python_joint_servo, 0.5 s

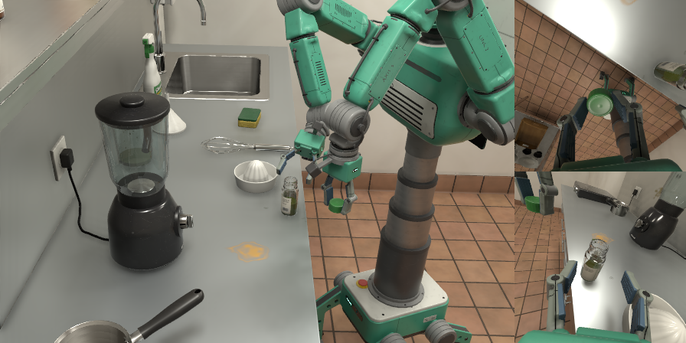R joints 124 -7 38 124 -3 59 145, 461 74 85, 67 64 -38, 72 -69 10, 70. L joints 152 -10 -3 118 19 -35 10, 436 263 106, 0 -1 -100, 40 -92 0, 38. Torso joints 341. Camera 985 1174 807, -31 -80 -51, -94 34 2
right.servo_j([2.167, -0.115, 0.661, 2.164, -0.058, 1.025, 2.527])
right.gripper.move(0.070)
left.servo_j([2.649, -0.179, -0.047, 2.059, 0.324, -0.615, 0.183])
left.gripper.move(0.038)
torso.move(0.341)

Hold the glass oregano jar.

right.servo_j([2.067, -0.085, 0.702, 2.157, -0.073, 1.097, 2.535])
left.servo_j([2.648, -0.179, -0.047, 2.059, 0.324, -0.614, 0.183])
left.gripper.move(0.029)
